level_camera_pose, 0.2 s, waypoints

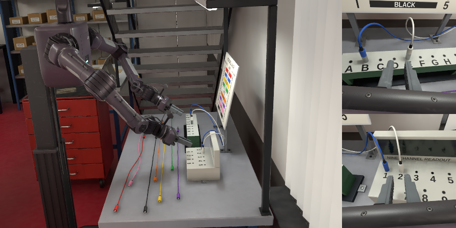R 47 663 1552, 84 52 15, 17 1 -98, 19. L 21 639 1921, 84 51 -17, -19 0 -98, 19. Base. Camera 1630, -2 32 95, 100 5 0
R512666638584552515517501402019 L505660730584551483481500402019 B500500500

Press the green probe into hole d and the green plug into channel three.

R506663638570569517523501403019 L501658739570569482475500403019
